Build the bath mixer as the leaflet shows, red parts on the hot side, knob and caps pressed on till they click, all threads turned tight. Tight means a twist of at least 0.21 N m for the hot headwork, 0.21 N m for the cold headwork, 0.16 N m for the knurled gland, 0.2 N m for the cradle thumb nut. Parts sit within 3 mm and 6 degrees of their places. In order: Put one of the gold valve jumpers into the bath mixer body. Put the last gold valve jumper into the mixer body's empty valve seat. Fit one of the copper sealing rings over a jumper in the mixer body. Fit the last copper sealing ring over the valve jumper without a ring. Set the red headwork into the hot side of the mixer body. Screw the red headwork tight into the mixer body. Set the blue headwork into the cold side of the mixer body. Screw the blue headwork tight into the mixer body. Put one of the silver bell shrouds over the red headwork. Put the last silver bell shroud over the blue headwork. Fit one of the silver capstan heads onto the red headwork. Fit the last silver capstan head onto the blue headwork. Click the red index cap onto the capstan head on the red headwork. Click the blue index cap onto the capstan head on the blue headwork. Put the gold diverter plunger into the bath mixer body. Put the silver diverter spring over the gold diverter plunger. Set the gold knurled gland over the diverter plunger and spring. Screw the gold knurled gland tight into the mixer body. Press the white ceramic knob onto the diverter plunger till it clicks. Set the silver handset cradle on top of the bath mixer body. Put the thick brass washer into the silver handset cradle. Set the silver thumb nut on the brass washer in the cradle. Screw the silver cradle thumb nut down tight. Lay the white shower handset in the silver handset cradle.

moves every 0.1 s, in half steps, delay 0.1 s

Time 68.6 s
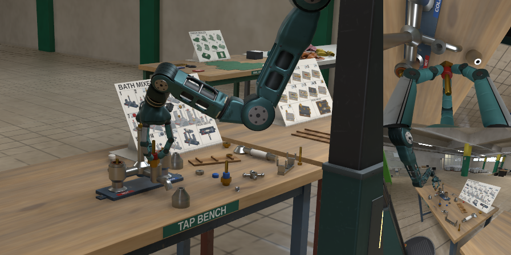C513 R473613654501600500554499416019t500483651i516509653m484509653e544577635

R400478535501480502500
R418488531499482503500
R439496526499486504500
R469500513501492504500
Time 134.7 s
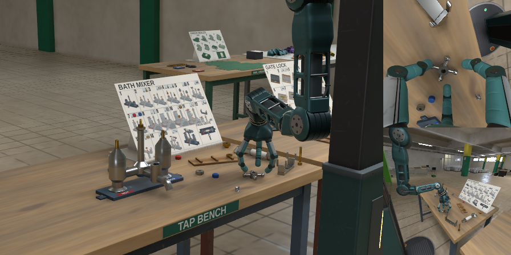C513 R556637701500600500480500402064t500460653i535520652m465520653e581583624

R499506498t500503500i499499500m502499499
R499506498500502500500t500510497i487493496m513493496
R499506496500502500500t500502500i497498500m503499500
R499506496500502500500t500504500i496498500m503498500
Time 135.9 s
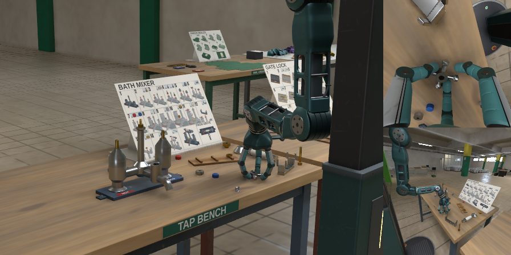C513 R556643700500600500478500402038t500472652i523513652m476514652e581583624

Rt500503500i498499500m503499500
Rt500505500i496498500m505497500
Rt500505500
Rt500505500i496498500m505497500
Rt500505500i496498500m505497500
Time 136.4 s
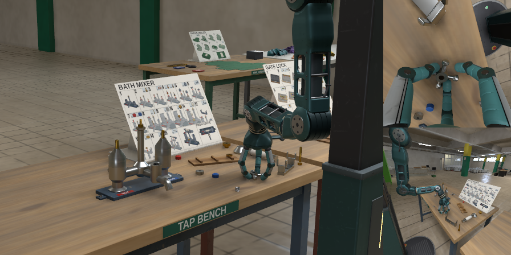C513 R556643700500600500478500402033t500475652i522512652m479512653e581583624

Rt500505500i496498500m505497500
Rt500500499i496498500m501500500
Rt500499499i496498500
Ri496498500
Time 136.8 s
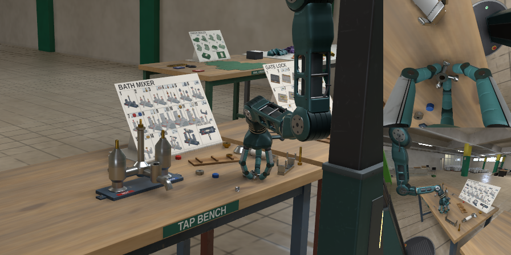C513 R556643700500600500478500402026t500478653i518510652m481511653e581583624

Ri496498500
Ri496498500
Ri496498500
Ri496498500
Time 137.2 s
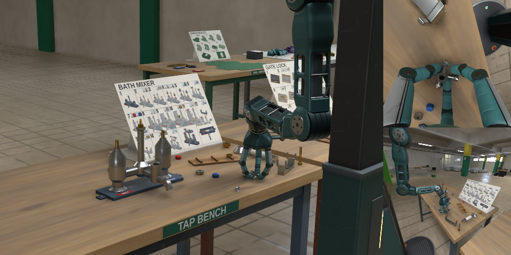C513 R556643700500600500478500402024t500477652i513508652m481511653e581583624

Ri496497500
Ri496497500
Ri495497500
Ri495497500
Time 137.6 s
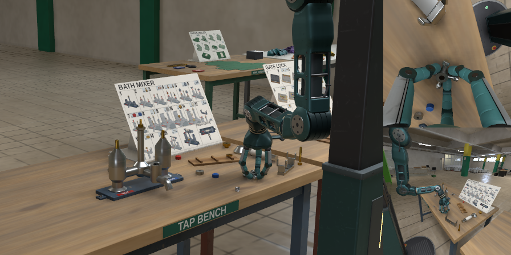C513 R556643700500600500478500402021t500477652i509505653m481511653e581583624

Rt500502499i497498498m504497498
Rt500507497i492495494m511494495
Rt500511496i488493491m516491492
Rt500509497i492495494m511493494
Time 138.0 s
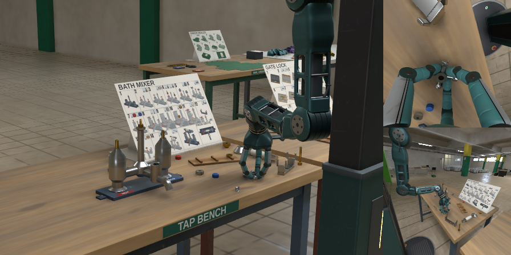C513 R556643700500600500478500402016t500477652i505503652m482510652e581583624

Ri493496495m510494495
Rm510493495
Rm511493495
Rt500509496i492495495
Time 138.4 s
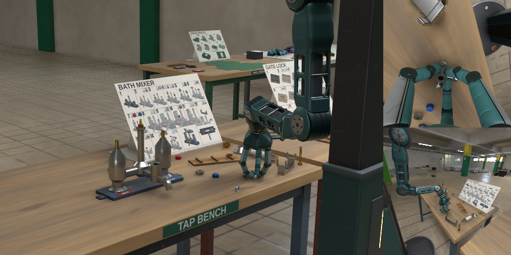C513 R556643700500600500478500402014t500478652i504503651m483510652e581583624

R500496500m511492494
R495476498500496500500t500510496m512492494
R489454493500492500500m512492493
R469438477502486499500i492494494m512492493
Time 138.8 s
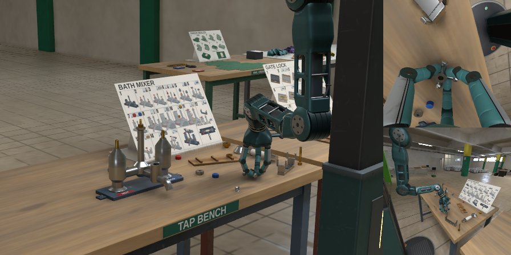C513 R556640700500600500480500402014t500478652i504503651m483510652e581583623

R447432459501480502500t500511496i491494494m513491493
R431432448501478502500t500512495i489493493m514490492
R424436446501478502500i490493493m514490492
R418442448501478502500i490493493m514490492
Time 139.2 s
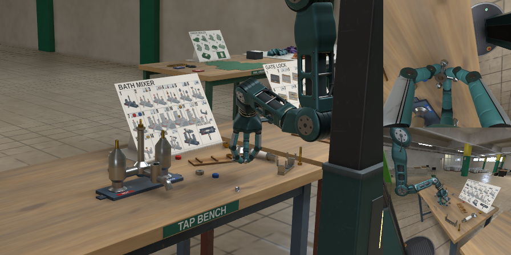C513 R544626691500600501494501400014t500478652i504502651m484509652e584582623

R414444450499476503500i490493493m514490492
R411448451499476503500i490493493m514490492
R411452451498478501500i490493493m514490492
R408456450498480501500i490493493m514490492
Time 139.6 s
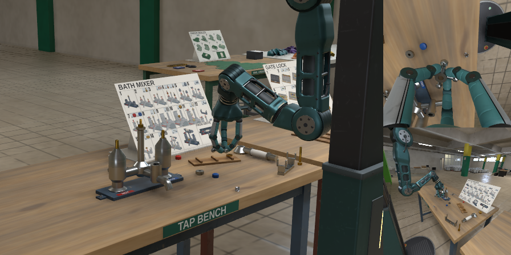C513 R527615681499600502510502401014t500478652i504502651m484509652e582583629

R406458448498480501500t500512494i491493493m514490492
R404462449498482501500i491493493m514489492
R402464452498484501500i491493494m514489492
R399466455496484501500i491493494m514489492
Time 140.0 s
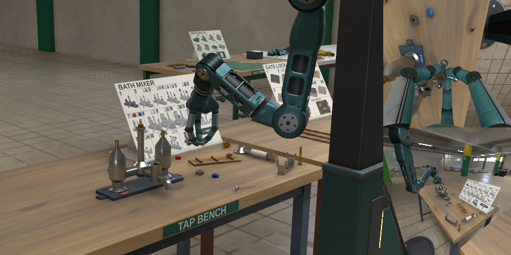C513 R507607670499600502524502403014t500479651i504502651m484509652e569583635

R399468459496486501500i491493494m514489492
R397470466498486501500i491493494m514489492
R395472473500488500500i491493494m514489492
R390476483500488500500i491493494m514489492
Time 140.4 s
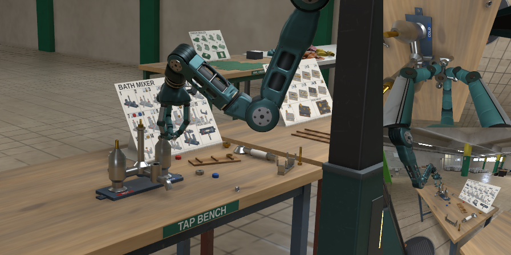C513 R486600662499600500534501406014t500479651i504502651m484509652e550579637

R389480492500490500500i491493494m514489492
R389488499501488502500i491493494m514489492
R394498505501488502500i491493494m514489492
R414512509500486500500i491493494m514489492
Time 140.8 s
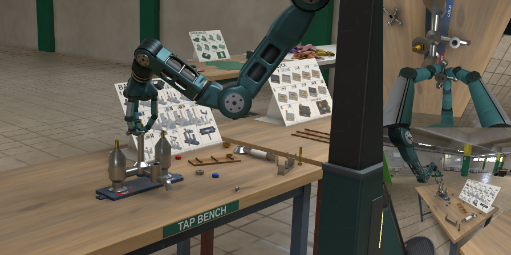C513 R463597660500600501542501409014t500479651i504502651m484509652e531570638

R438520511498488501500i492493494m514488492
R469518509498492501500i492493494m514488492
Ri492493494m514488492
Ri492493494m514488492
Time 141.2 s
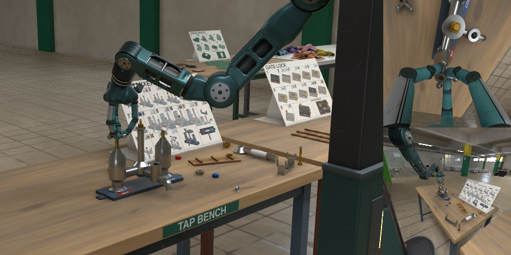C513 R451600662501600500548499412014t500479651i504502651m484509652e522563639

Ri492493494m514488491
R500500500501500502500i492493494m513488491
Ri492493494m513488491
R498500501501502504500t500513494i492493494m513488491
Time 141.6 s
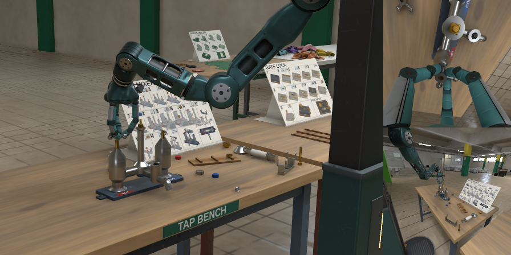C513 R452601662500600500548500412014t500479651i504502651m484509652e522564639

R498500501502504506500i492493494m513488491
R498502501502504506500i492493494m513488491
R500506500i492493495m513488492
R500508500i493493495m513488492
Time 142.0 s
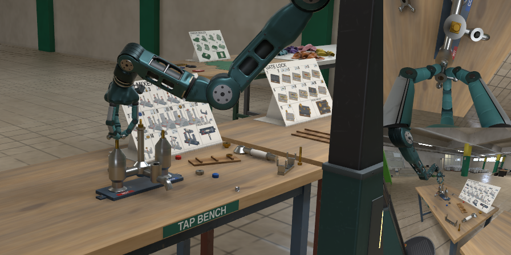C513 R451601662497600501546502411014t500479651i504502651m484509652e523564639

R500510500i493493495m513488492
R500508500i493493494m513488491
Ri493493494m513488491
Ri493493494m513488491
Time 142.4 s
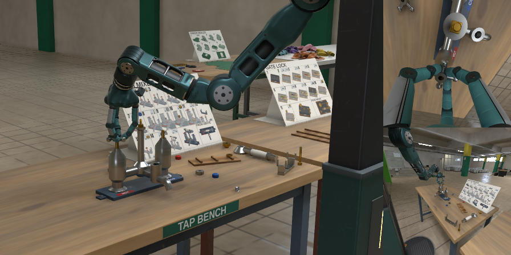C513 R451603662497600501546502411014t500479651i504503651m484509651e524565639

Ri493493495m513488492
Ri493493495m513488492
R501504502i493493495m513488492
R501516502i493493495m513488492
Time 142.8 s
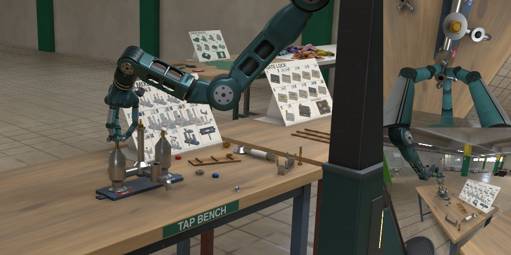C513 R451603662497600501546502411014t500479651i504503651m484509651e524565639

R501524502i493493495m513487492
R501526502i493493495m513487492
R501520502i494493495m513487492
Ri494493496m513487492
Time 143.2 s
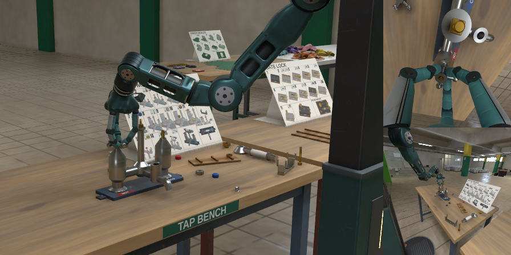C513 R451608662497600501546502411014t500479651i504503651m484509652e525566639

Ri494493496m513487492
Rt500513494i494493496m513487492
Ri494493495m513487492
R500500500t500507497i497496497m507493496
Rt500499500i500500499m501500500
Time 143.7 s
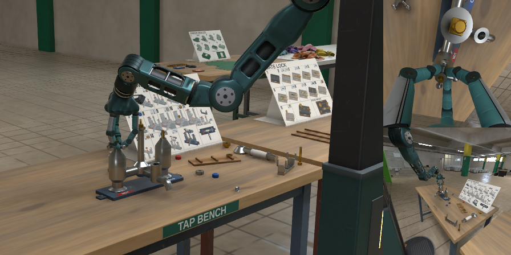C513 R451608662497600501546502411014t500479651i504503651m484510652e525566639

Ri501501500m499500500
Rt500499500i501501500m499501500
Rt500498500i502501500m498501500
Rt500498500i503501500m498501500
Rt500493500i510506501m494503500
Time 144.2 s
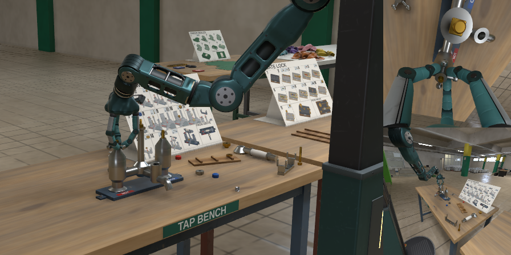C513 R451608662497600501546502411019t500476652i506504651m481511652e525566639

Ri515508501
Rt500497501i514508501m497502500
Rt500501501
Rt500503501i505503501
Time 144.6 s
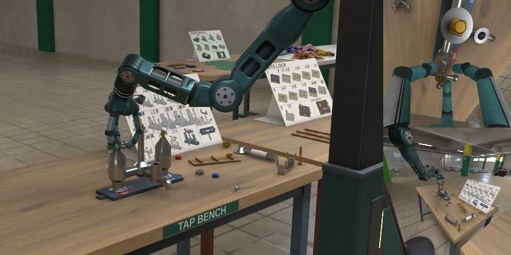C513 R451608662497600501546502411037t500470652i520511652m476514652e525566639

hold
R500488500
R500464500
R500446500
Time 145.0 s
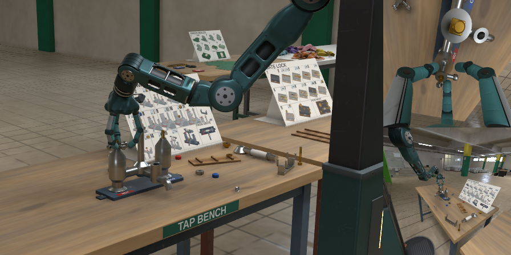C513 R451607662497600501546502411037t500473653i523513653m477514652e525566639

R500442500
R500456500
R500478500
hold
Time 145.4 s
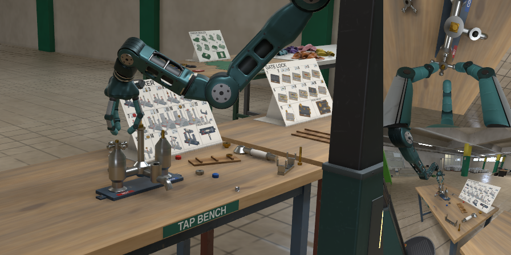C513 R451596662497600501546502411037t500473653i523513653m477514652e522564639

hold
B501500500
B509500500
B524500500
B540500500
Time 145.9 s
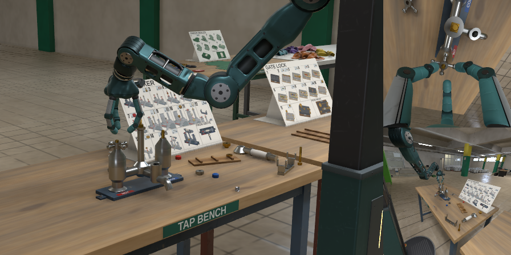C513 R451596662497600501546503411037t500473653i523513653m477514652e521564640

B550500501
B553500501
R496504506 B548500501
B536500500
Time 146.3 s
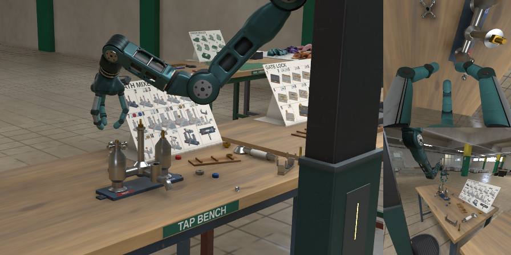C513 R437597677497600501546502411037t500473653i523513653m477514652e508564653

B519500500
hold
hold
hold
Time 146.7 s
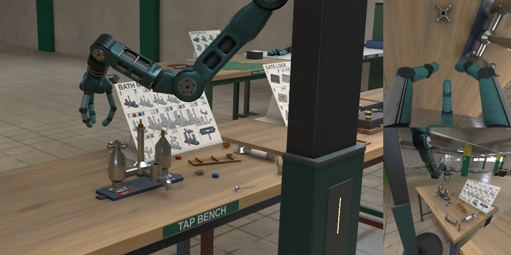C513 R430597684497600501546502411037t500473653i523513653m477514652e501563661

hold
hold
R500520517499494498500
R508536529499488498500
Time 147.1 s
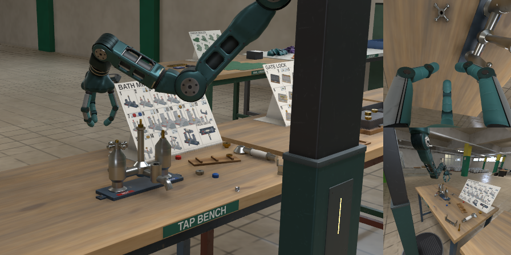C513 R431596683497600501546502411037t500473653i523513653m477514652e502564660

R516554541499482498500
R519566553500478500500
R517576560500476500500
R516578562499474498500
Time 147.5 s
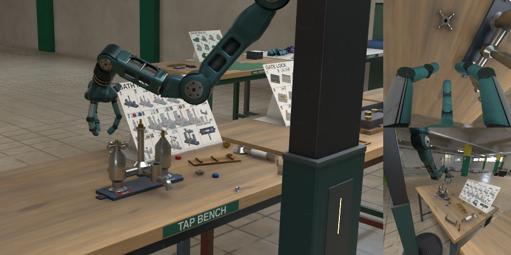C513 R433607691498600500556501417037t500473653i523513653m477514652e506567664

R517578560499474498500
R520578557500474500500
R522576556501476502500
R522572556501476502500
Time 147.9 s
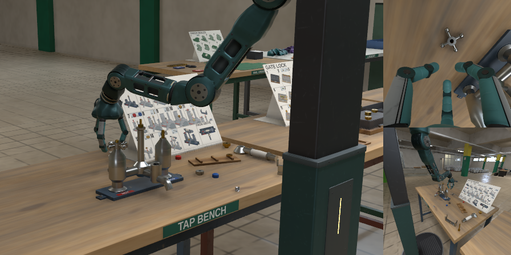C513 R437623704500600499571499429037t500473653i523513653m477514652e511569670

R519562548500480500500
R515546537500486500500
R507524519501492502500
R502508506
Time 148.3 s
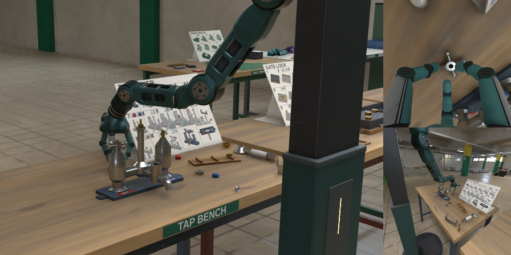C513 R441636714501600499580499440037t500473653i523513653m477514652e513569675

hold
hold
hold
hold
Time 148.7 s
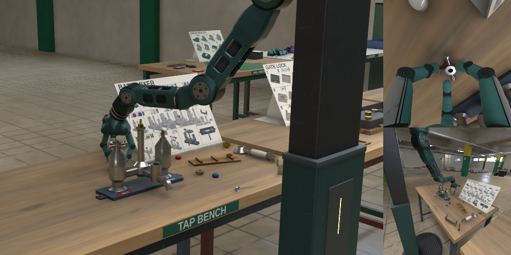C513 R441637715500600500581500441037t500473653i523513653m477514652e514569676

R499512503502496499500t500498500i502501500m498501500
R497522503502494499500
R499528503
R499526503
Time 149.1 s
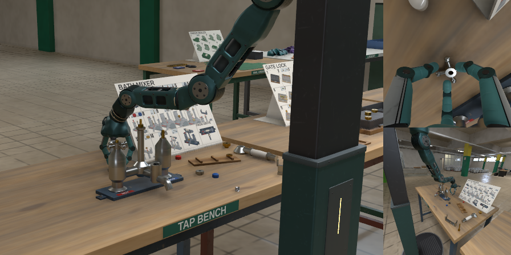C513 R441640715500600500582500443040t500472653i524514653m476514652e513569676

R500518500
R500506500
hold
hold
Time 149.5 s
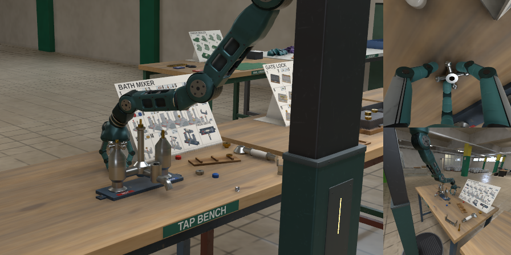C513 R440643715500600500582500443041t500471653i525514653m475515652e512568677

hold
Rt500503500i497498500m502499500
Rt500506500i495497500m504498500
hold
Rt500506500i495497500m504498500
Rt500506500i495497500m504498500
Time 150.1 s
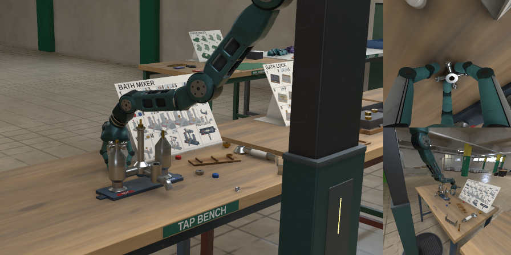C513 R440643715500600500582500443033t500476653i521512653m477513652e512568677

Rt500506500i495497500m504498500
Rt500506500i495497500m504498500
Rt500506500i500500499m499500500
Rt500506500i500500499
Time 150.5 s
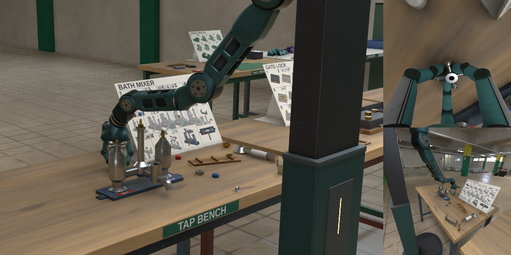C513 R441643715500600500582500443024t500483653i518510653m480512653e512568677

Rt500506500
Rt500506500
Rt500506500
Rt500506500
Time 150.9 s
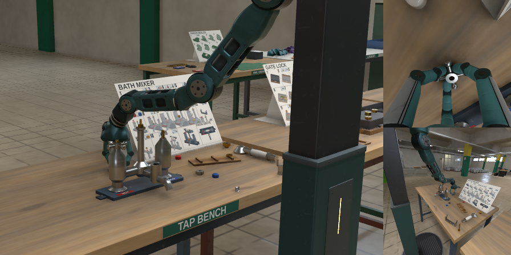C513 R440643715500600500583500443020t500490653i518511653m479512653e512568677

Rt500504497i494496497m506496497
Rt500506495i488493494m512493495
Rt500508494i484491492m516491493
Rt500508495
